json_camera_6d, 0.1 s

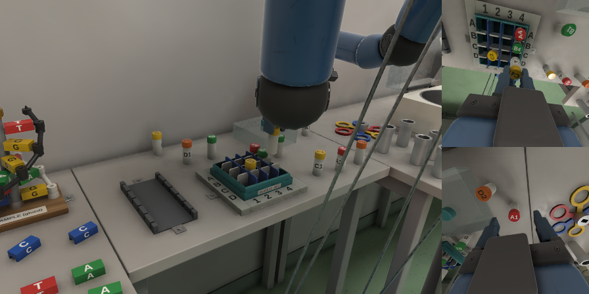R 289 -123 1144, -3 91 42, 84 -21 50, 75. L 128 -49 830, -3 91 42, 84 -21 50, 25. Base. Camera 452, 3 -91 -42
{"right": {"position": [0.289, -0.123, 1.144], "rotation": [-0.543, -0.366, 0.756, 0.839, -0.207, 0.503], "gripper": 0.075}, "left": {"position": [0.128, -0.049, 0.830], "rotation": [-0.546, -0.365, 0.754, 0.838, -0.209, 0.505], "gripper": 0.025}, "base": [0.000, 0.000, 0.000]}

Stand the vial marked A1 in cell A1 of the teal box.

{"right": {"position": [0.288, -0.119, 1.146], "rotation": [-0.543, -0.366, 0.756, 0.840, -0.207, 0.502], "gripper": 0.075}, "left": {"position": [0.128, -0.045, 0.831], "rotation": [-0.545, -0.367, 0.754, 0.838, -0.209, 0.504], "gripper": 0.000}, "base": [0.000, 0.000, 0.000]}
